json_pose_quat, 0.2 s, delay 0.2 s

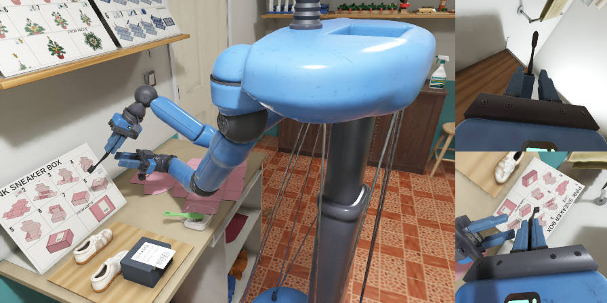R 614 223 330, 41 51 -76, 21 76 62, 9. L 618 192 272, 23 86 45, -90 37 -25, 32. Base. Camera -281 793 807, 51 -73 -46, -83 -56 -3
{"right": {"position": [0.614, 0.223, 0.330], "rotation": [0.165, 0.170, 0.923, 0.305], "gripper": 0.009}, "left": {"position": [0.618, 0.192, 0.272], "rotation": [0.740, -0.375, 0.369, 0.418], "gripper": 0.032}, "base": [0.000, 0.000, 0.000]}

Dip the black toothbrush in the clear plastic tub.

{"right": {"position": [0.609, 0.216, 0.329], "rotation": [0.204, 0.103, 0.927, 0.297], "gripper": 0.000}, "left": {"position": [0.616, 0.223, 0.247], "rotation": [0.668, -0.357, 0.473, 0.450], "gripper": 0.036}}
